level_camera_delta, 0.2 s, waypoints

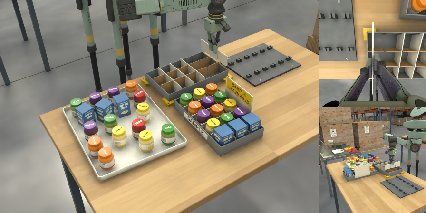R 209 878 1483, 1 100 -1, -85 0 -53, 2. Base. Camera 1009, -3 63 78, 100 4 0

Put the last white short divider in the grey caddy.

R463509490500500501498 B500500500
